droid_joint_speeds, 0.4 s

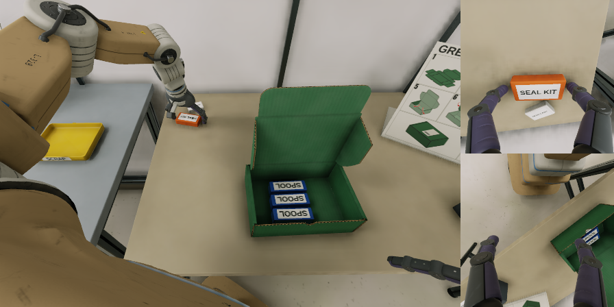R joints 115 48 -101 141 -68 7 99, 297 -204 953, 10 25 -96, 6 97 25, 126, tips 0 -75 146, 0 74 147. L joints 96 45 -124 62 -52 7 42, 515 492 817, 24 9 -97, -34 94 0, 101, tips 0 59 146, 0 -59 147. Torso joints 475. Base. Head 32 50. Camera 89 42 1339, 54 34 -77, 54 -84 0

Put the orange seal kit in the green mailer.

[0.00, 0.00, 0.00, 0.00, 0.00, 0.00, 0.00, 0.00, 0.000, 0.000, 0.000, 0.000, 0.000, 0.000, -0.01, -0.01, 0.00, -0.01, 0.01, 0.00, 0.00, 0.37, 0.000, -0.032, 0.001, 0.000, 0.031, 0.001, 0.000, 0.000, 0.000, 0.000, 0.00, 0.00]
